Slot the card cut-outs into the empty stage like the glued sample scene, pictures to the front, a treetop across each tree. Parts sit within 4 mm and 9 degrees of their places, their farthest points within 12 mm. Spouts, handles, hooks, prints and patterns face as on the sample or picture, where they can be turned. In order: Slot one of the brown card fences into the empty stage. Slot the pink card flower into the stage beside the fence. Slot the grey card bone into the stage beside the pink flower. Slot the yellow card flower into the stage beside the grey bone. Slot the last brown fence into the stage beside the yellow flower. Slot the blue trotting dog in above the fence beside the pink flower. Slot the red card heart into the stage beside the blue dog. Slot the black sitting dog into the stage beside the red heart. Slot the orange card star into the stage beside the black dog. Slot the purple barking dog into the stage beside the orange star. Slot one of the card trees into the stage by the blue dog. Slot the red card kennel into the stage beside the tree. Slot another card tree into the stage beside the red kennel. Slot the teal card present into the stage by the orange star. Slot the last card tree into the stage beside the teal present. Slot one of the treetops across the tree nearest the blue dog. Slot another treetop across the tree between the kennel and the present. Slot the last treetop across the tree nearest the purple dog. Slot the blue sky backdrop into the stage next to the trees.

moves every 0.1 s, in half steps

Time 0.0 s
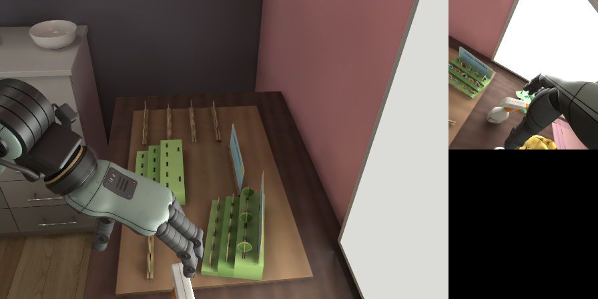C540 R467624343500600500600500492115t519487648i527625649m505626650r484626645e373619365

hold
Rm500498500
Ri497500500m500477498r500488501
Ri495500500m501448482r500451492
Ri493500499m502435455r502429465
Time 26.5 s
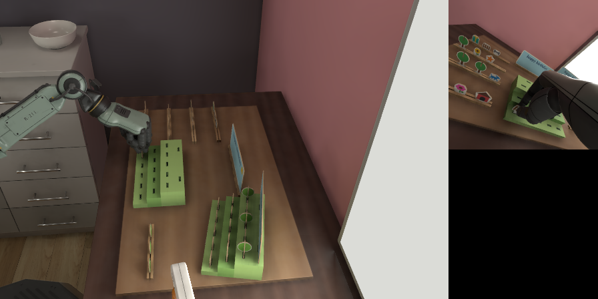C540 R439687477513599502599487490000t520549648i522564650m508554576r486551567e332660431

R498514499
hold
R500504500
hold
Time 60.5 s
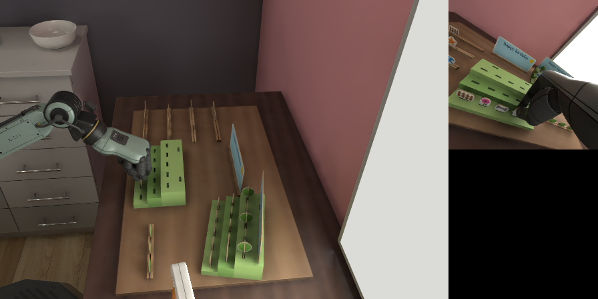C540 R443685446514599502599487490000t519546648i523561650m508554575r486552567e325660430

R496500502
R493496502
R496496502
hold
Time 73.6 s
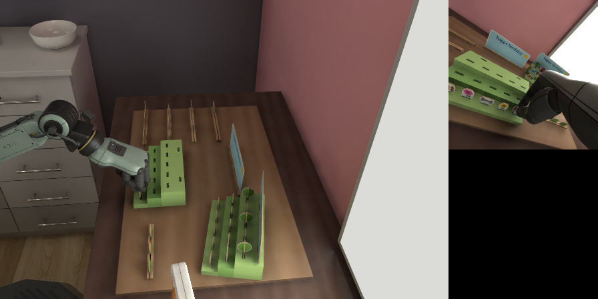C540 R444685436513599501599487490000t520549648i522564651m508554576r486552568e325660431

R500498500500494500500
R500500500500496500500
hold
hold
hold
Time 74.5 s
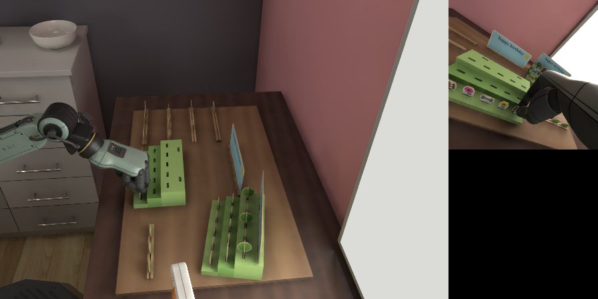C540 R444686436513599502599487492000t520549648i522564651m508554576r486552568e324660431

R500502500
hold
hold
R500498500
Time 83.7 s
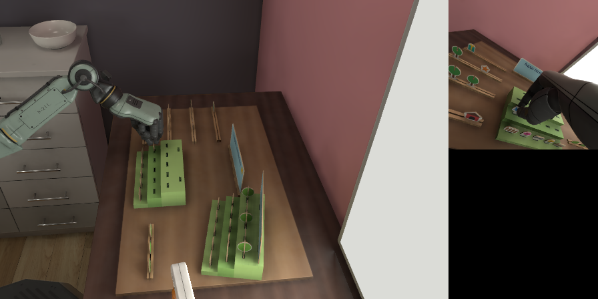C540 R447680479513599502599487492000t520549648i523564650m508554576r486551567e340660436

hold
hold
R500502500
hold
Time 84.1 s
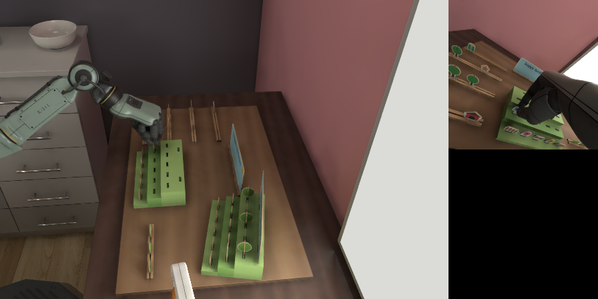C540 R447681479513599502599487492000t520549648i523564650m508554576r486551567e340660436

R500502500
hold
hold
R503504500
R506508499
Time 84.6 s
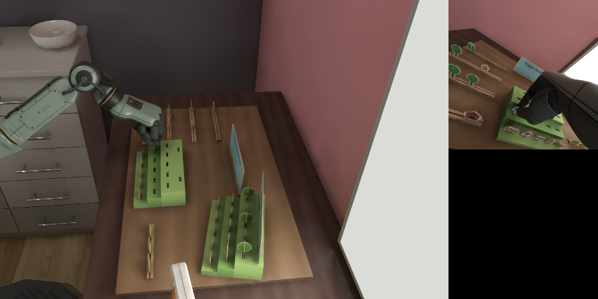C540 R448681479513599502599487492000t520549648i523564650m508554576r486551567e340660436

hold
hold
hold
R498506499
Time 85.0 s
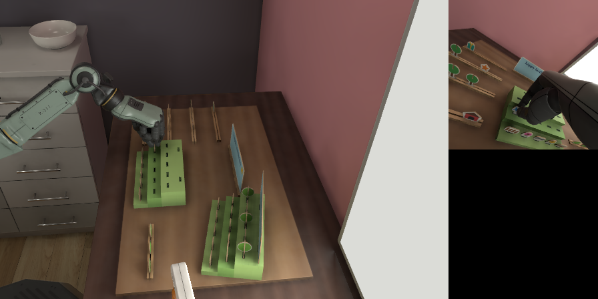C540 R448682478513599502599487492000t520549648i523564650m508554576r486551567e340660436

R497512500t502510497r500501500
R497510500
hold
hold
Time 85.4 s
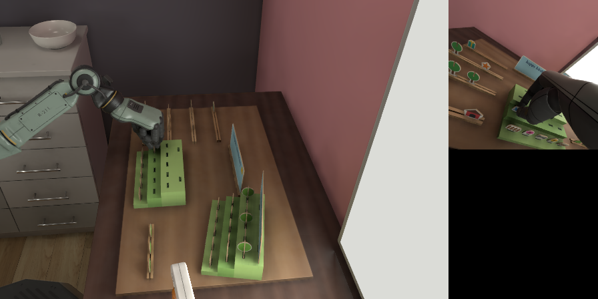C540 R447684478513599502599487492000t520548648i523564650m508554576r486552567e339660435

hold
Rt501505498i501494498
R500502500t500499500i500499500
Ri500501500
hold
Rt500499500i500501500
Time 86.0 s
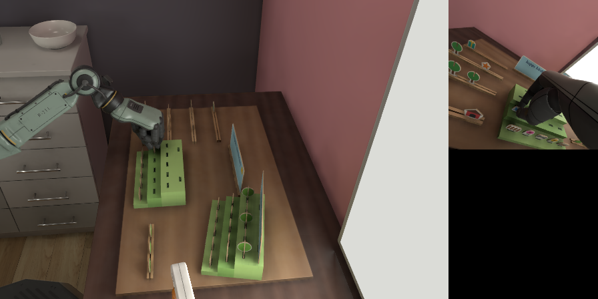C540 R447684478513599502599487492000t520547648i523565650m508554576r486552567e339660435

R498500499i500501500
R496500499t500495500i499505500m500500501r500500501
R496496499t500495500i499507500m500501504r500498505
R497482500i499505500m500500506r500497508
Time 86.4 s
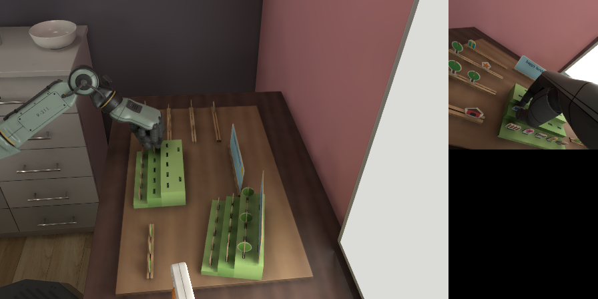C540 R447683478513599502599487492001t520542648i522570650m508554579r486551570e339660435

R501470506m500499509r500497508
R502468527r500499506
R505470552m500501504r500500504
R506480579m500500503r500500503
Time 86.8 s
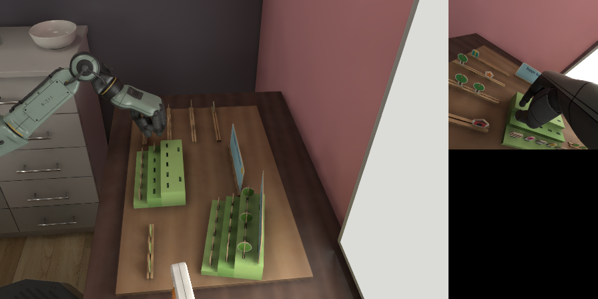C540 R448676486514599502599486492002t520541648i522572650m508554586r486549578e343660439

R508494593
R507500600
R507500600m500499502
R509498599
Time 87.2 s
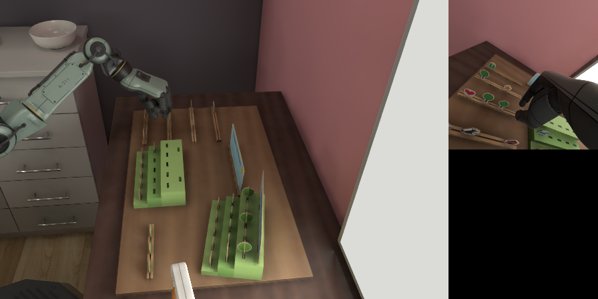C540 R449676508513599501599487492002t520541648i522572650m508552589r486548579e352657450

R509498599
R506502599
R505506596
R505518581
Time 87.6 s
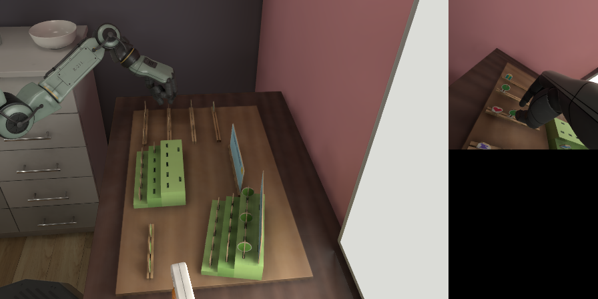C540 R451677530513599501599487492001t520541648i522572650m508552590r486548579e360651463

R506530561
R502534532503502500500
R501528511
R500516500
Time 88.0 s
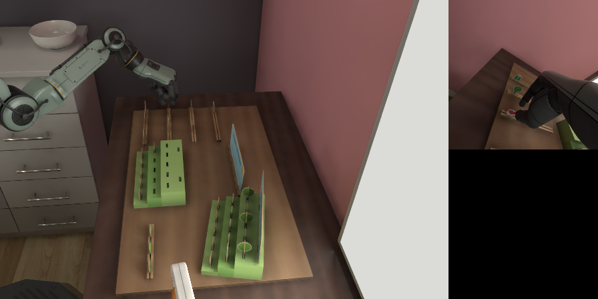C540 R452684536513599502599487491001t520541648i522572650m508552590r486548579e361649468

hold
hold
hold
R500512510t500501500i500499500
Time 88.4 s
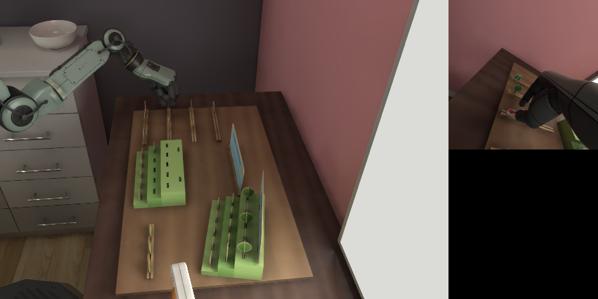C540 R452684536513599502599487491001t520541648i522572650m508552590r486548579e361649468

R499524517t500504500i500496500
R498524512
R499516504t500504500i501496500
Rt500504500i501496500
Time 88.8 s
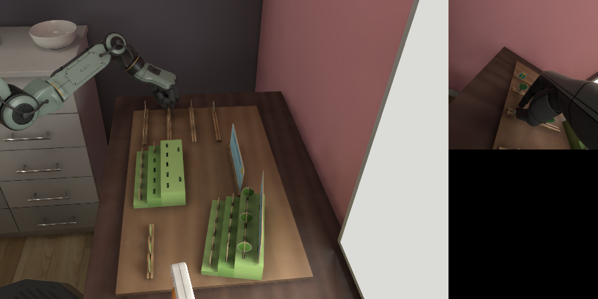C540 R452689539513599502599487491000t520545648i522567650m508552590r486548579e361648469

Ri501496500
R501500498t500504500i500496500
Rt499500500i500498500
Rt500505498i500495498m500500499r500500499
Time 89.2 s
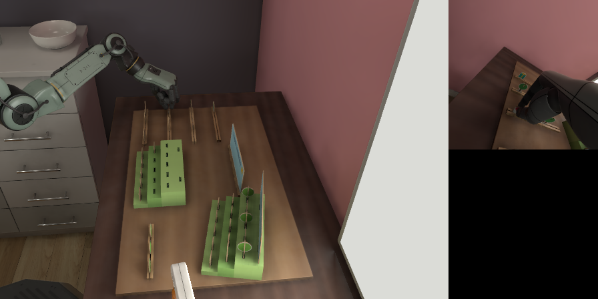C540 R452689539513599502599487491000t519547649i522565651m508552590r486548579e361649469

R500498500t501509496i502490496m500499496r500500496
R500484500t502512495i502489495
R498464499m500500496r500500496
R500440490m500500496r500500497
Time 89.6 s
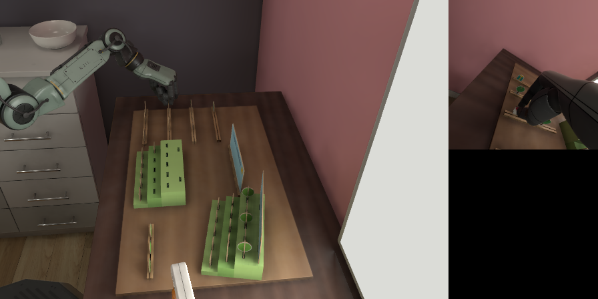C540 R452683538513599502599487491000t520548648i522564649m508552585r487549575e362648469

R500426474t501511497m500500496r500500497
R498442442i502489496m500500496r500501497
R497468411
R496488395m500500496r500501497
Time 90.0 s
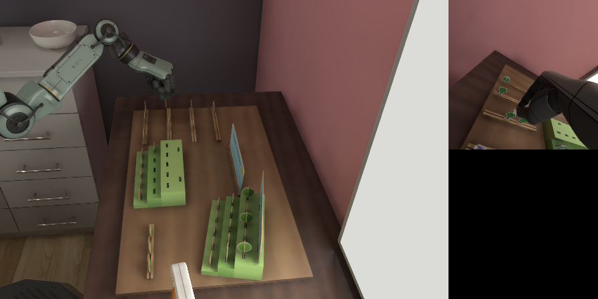C540 R451672524514599502599487491000t520549648i523564650m508552581r486549571e360651463

R497496391
R496502389497498500500m500501497r500501497
R494502391
R496502392
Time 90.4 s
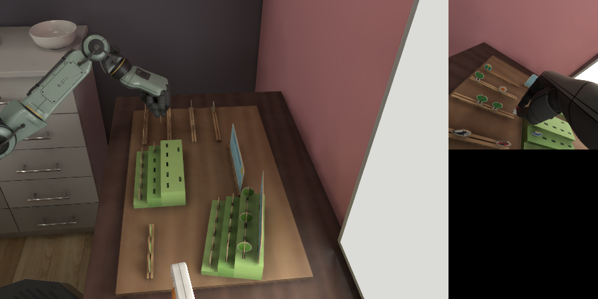C540 R450672499514599502599487492000t520549648i523564650m508553577r486550568e353657449

R496500392m500501498r500501499
R496500392
R496504395
R496516408
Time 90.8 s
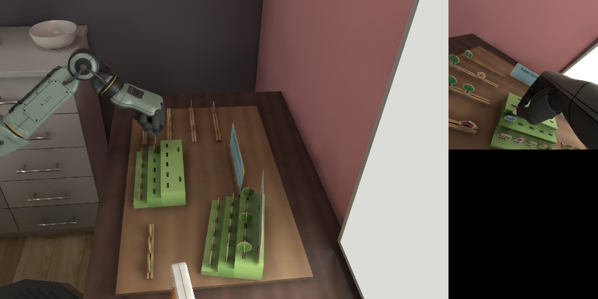C540 R449673476513599502599487492000t520549648i523564650m508554576r486551568e344659438

R497530426
R499536459
R500532487
R500518500
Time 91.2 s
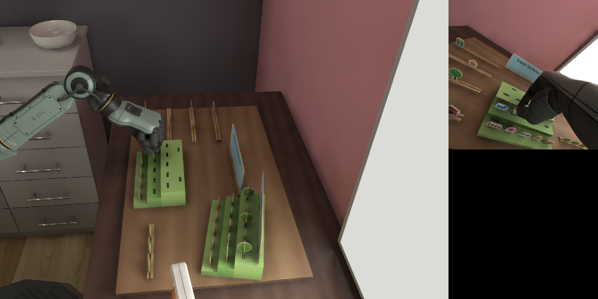C540 R448680468513599502599487492000t520549648i523564650m508554576r486551568e338660434

R499506502500500500500
hold
hold
R504504498
